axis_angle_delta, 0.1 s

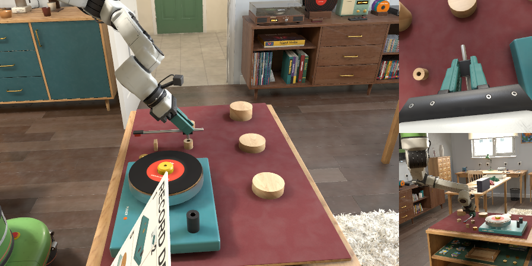R 865 -73 82, 64 0 -76, 1 -100 1, 21. Base. Camera 869 -949 562, 3 87 -50, 100 -5 -3

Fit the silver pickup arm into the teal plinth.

position: 0.0 -2.1 3.3; rotation: 0.97 -0.18 0.17 0.1; gripper: 0.0
base: 0.0 0.0 0.0
